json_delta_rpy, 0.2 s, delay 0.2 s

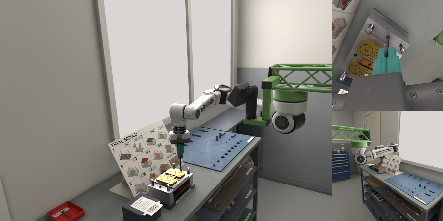R 759 269 168, 1 0 -100, -73 -69 -1, 4. Base. Camera 116 1240 717, 57 -78 -26, -81 -58 -6

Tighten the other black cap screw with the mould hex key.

{"arm": {"position": {"x": 0.2, "y": 0.0, "z": 5.9}, "grip": 0.00}}
